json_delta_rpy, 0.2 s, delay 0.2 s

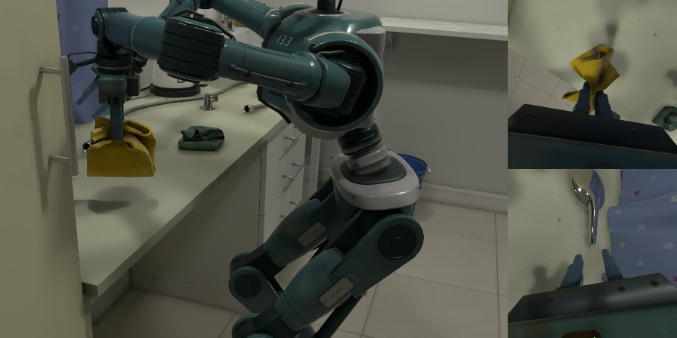R 553 -126 896, 68 15 -72, 72 0 69, 36. L 452 125 918, 1 0 -100, -1 -100 -1, 10. Base. Camera 285 1264 1299, -8 -92 -37, -100 8 3

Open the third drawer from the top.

{"right": {"position": {"x": -0.5, "y": 1.1, "z": 0.2}, "rotation": {"roll": -1.8, "pitch": -1.9, "yaw": 5.1}}, "left": {"position": {"x": 0.9, "y": -6.7, "z": 2.2}, "rotation": {"roll": 0.0, "pitch": -0.1, "yaw": 8.1}, "grip": 0.06}}
